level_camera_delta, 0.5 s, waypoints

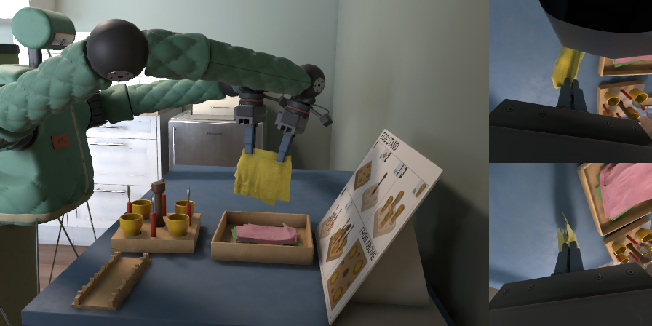R 103 253 1211, -29 96 -1, -34 -11 -93, 3. L 19 240 1244, -2 100 -3, -35 -4 -94, 3. Base. Camera 419, 0 22 98, 100 -2 0

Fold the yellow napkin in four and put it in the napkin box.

R484500511512527511497 L493489528507526513497 B500500500
